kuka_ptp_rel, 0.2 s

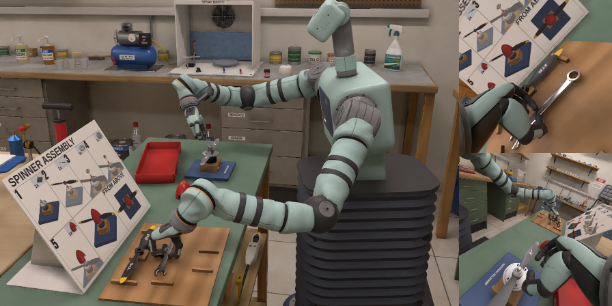R joints 72 36 -35 77 137 -111 13, 515 -68 121, -40 6 -91, 15 99 0, 12, tips 14 22 91, 14 57 92, 5 37 63. L joints 33 51 7 77 79 -84 12, 585 474 6, 0 0 -100, -99 13 0, 4, tips 15 -26 90, 15 -48 92, 6 -36 58. Torso joints 199. Base. Camera 416 1499 683, 1 -93 -36, -100 -1 -1

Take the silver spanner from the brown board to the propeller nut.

R: GRIP(12.2)
L: PTP_REL {A1 0.15, A2 0.03, A3 -0.02, A4 -0.19, A5 0.04, A6 -0.03, A7 -0.08}
L: GRIP(0.0)
L: SET_thumb({thumb_x -0.1, thumb_y -2.1, thumb_z 0.2})
L: SET_index({index_x 0.8, index_y 2.2, index_z -0.5})
L: SET_middle({middle_x 0.0, middle_y -0.1, middle_z -2.7})
